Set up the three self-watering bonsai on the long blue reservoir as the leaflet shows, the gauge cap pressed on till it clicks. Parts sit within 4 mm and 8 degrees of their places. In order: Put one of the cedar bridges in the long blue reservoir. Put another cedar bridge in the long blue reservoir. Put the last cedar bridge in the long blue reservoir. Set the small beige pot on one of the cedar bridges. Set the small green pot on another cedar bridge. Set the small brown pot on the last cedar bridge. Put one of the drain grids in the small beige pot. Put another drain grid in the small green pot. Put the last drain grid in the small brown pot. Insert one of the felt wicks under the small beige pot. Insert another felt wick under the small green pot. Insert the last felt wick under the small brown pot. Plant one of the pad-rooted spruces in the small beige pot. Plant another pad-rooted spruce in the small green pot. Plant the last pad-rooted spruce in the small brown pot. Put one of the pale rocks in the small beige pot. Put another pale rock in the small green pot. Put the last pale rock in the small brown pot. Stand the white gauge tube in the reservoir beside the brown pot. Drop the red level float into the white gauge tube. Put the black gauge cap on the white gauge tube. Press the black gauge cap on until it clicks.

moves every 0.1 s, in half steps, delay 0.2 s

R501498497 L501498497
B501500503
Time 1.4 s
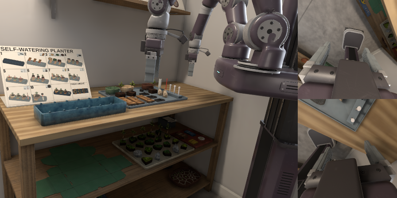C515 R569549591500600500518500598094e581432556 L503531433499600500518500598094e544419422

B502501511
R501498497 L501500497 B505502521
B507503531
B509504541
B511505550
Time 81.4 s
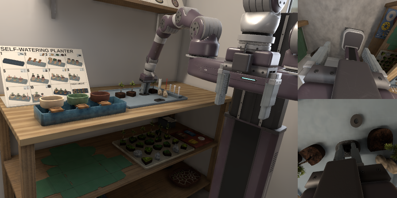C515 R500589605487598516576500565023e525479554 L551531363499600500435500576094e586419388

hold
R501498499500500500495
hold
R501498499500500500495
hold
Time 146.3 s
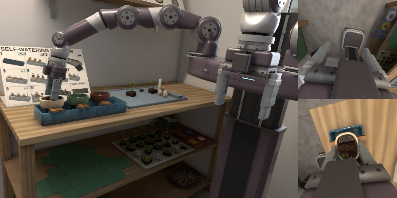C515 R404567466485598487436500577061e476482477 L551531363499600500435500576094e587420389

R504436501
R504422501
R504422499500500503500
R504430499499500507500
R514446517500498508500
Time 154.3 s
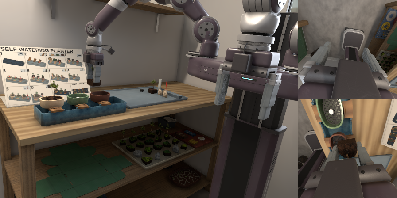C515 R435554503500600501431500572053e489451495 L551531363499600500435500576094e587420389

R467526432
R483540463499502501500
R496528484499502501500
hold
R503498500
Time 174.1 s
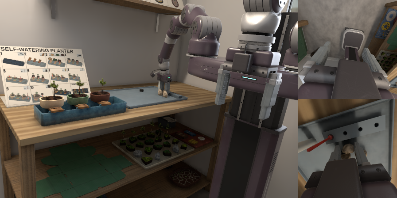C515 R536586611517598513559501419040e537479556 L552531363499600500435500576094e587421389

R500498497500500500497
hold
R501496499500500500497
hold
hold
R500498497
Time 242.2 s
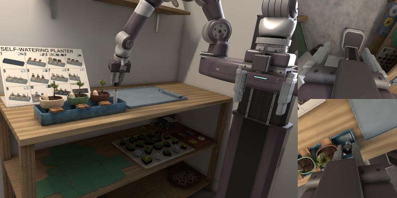C515 R462559516484593534590500543028e513448495 L567531374499600500435500576094e603421401

hold
hold
R504498501
R504498501
hold
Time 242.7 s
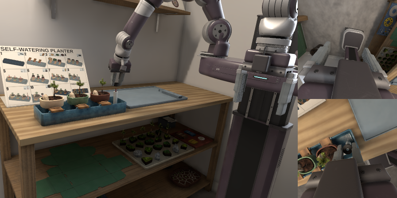C515 R462559516484593534590500543028e513449495 L567531374499600500435500576094e603421401

hold
R501506501
R500516503
R501518501
R501514499
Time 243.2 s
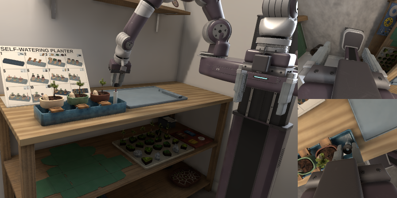C515 R463561517484593534590500543028e512450495 L567531374499600500435500576094e603421401

R503512500
R503512500497500500500
R503510503486502494500
R501506504475502488500
R500504506469500485500
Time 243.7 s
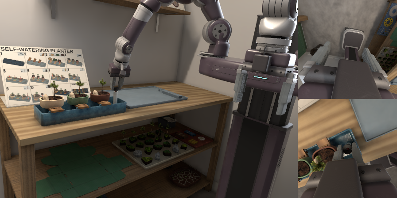C515 R462565517485594532590500543028e511453496 L567531374499600500435500576094e603421401

R500504506469500485500
R500502500479500493500e480500528 Le501500501
R501500496
R506498492
R509498489
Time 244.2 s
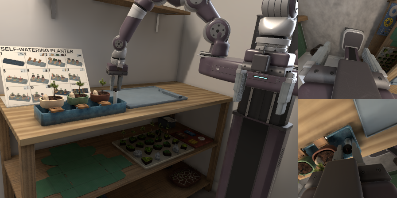C515 R462566518495599509591501542028e504451505 L566531374499600500435500576094e603421401

R507498493506500503500
R506500497513500504500
R504500499522500509500
R501500499527498513500
R501500499524498513500
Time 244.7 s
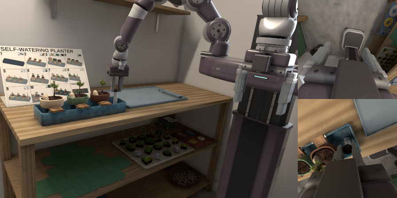C515 R463567516492598516591500542028e505451503 L567531374499600500435500576094e603421401

R503502500518500510500
R501504504513502507500
R499504504507500504500
R500502503
hold
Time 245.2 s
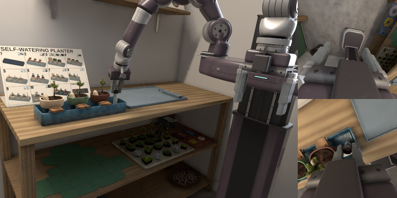C515 R462568517483593534590501543028e509455495 L567531374499600500435500576094e603421401

hold
R503500500500500500510
R501500501500500500507
hold
hold
R504488501
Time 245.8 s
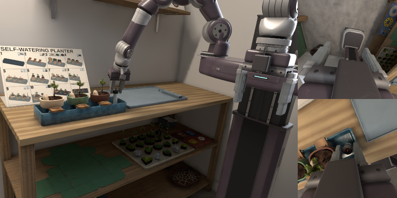C515 R462568517483593534590501543035e509456495 L567531374499600500435500576094e603421401

R506476500
R503472503
R497480508
R496492510
R500498506
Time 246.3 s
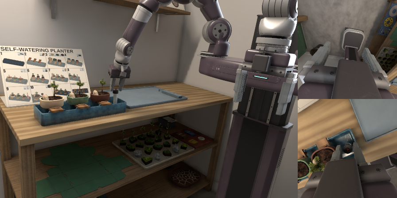C515 R462565517483593534590501543035e510452496 L567531374499600500435500576094e603421401

hold
hold
hold
hold
R503498500500500500494
hold
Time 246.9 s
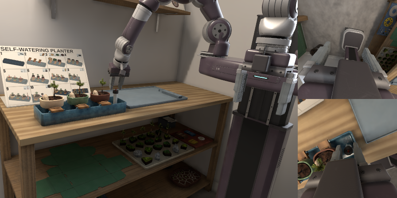C515 R462564519483593534590501543035e510452497 L567531374499600500435500576094e603421401

R501498499500500500494
hold
R503496500500500500494
hold
R503498500500500500496
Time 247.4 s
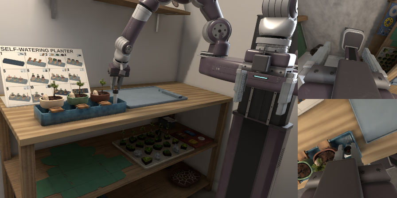C515 R462564518483593534590500543023e509452496 L567531374499600500435500576094e603421401

R501502499
R501504499
R503506500
R503504500
R503506500
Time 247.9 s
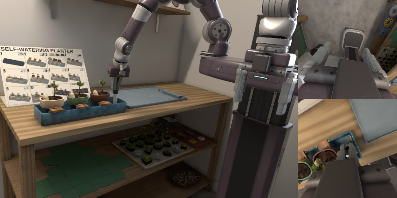C515 R462565518484593534590500543013e509453496 L567531374499600500435500576094e603421401

hold
hold
R503510500
R504516501
R506522500
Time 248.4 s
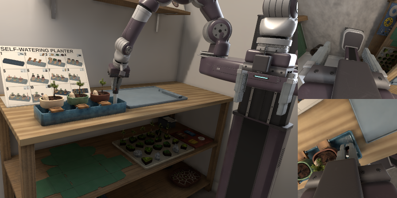C515 R461565518483593534590500543013e509453496 L567531374499600500435500576094e603421401

R506526500
R504530501
R506534503
hold
R503536503
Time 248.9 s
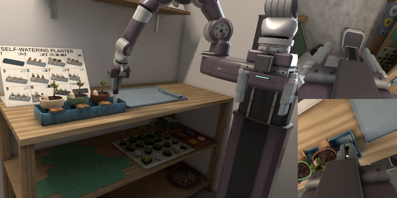C515 R462565518483592534590501543013e509454496 L568531374499600500435499576094e603421401

hold
hold
R504526504
R501516504
R500504506
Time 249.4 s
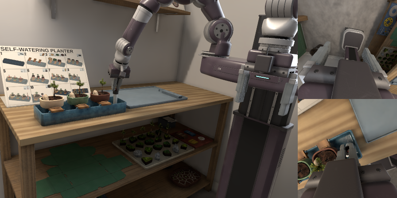C515 R462565518483592534590501543013e509454496 L568531374499600500435499576094e603421401

R501488504
R501468501
R503448500
R507432499
R510422493
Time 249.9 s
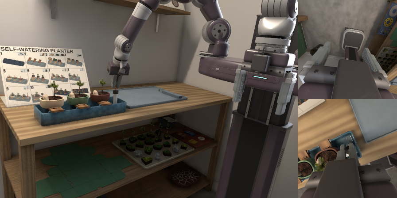C515 R461561518484593534590500543013e510451496 L566531374500600500435500576094e603421401

R522426476
R537442458500500500540
R556476440501500499540e534466467 Le501500501
R568504429500502497540e526484461
R558516439499502499540e518498466
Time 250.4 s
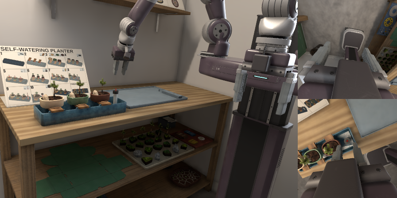C515 R467543511483592534590501543048e519436493 L567531374500600500435500576094e603421401

R542516457500500500531
R523510478
R509504494499500499500
hold
hold
